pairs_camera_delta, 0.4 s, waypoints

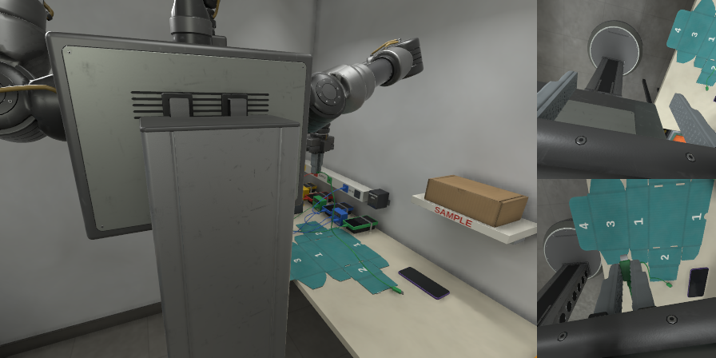R 173 -34 994, -3 95 32, 84 -16 53, 11. L -160 -220 674, -3 95 32, 91 -11 40, 110. Base. Camera 653, 3 -95 -32

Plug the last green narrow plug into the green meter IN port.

R: position x=+0 y=+0 z=+0 grip=-11 | L: position x=+0 y=+0 z=+0 | base forward=+0 left=+0 turn_left=+0.0
